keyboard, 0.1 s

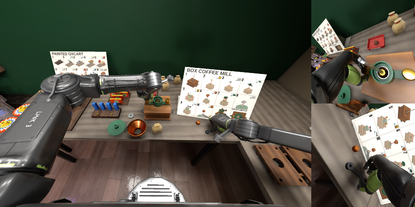R 350 539 313, 30 95 11, -33 0 94, 16, tips 17 25 107, 17 69 108, 6 44 74, -10 40 66, -21 39 60. L -48 444 450, 0 100 -1, 51 -1 -86, 25, tips 15 -27 124, 24 -67 125, 6 -67 125, -10 -40 64, -21 -39 57. Base. Head 0 47. Camera 558, 0 73 69, 100 0 0

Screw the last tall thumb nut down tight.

R> x1 L> q7 x9 index 0 1 0
